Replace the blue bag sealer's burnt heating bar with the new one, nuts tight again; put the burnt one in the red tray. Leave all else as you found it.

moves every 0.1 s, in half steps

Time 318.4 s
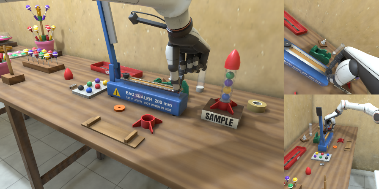C525 R530560397500600500555500583009t518543677i525584678m510563599r486558589l469558580e416496337

Rt503499500i497502500
Rt502496500i499504500
Rt500496500i501505500
Rt495498500i505503500
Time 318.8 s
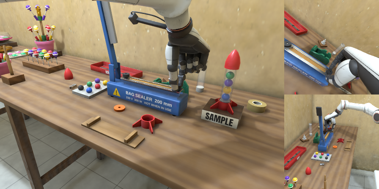C525 R530560397500600500555500583014t521540677i523588678m510563599r486558589l469558580e416496337

Rt488502499i511499500
Rt483507500i515494500
Rt486509500i514492500
Rt495510500i506491499
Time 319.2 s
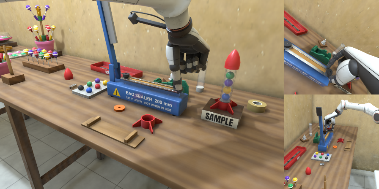C525 R530560397500600500555500583008t504545677i538584678m510563599r486558589l469558580e416496337

Rt505512499i497488498
Rt511515498i492484496
Rt514510499i493488496
hold
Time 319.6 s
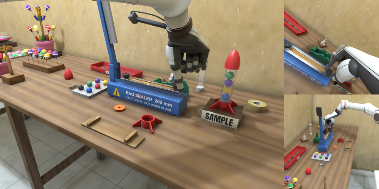C525 R530560397500600500555499583000t505551677i537578678m510563599r486558589l469558580e416496337

Rt514509498i494490495
Rt514510497i494489495
Rt514511497i493489495
Rt515512496i493488495
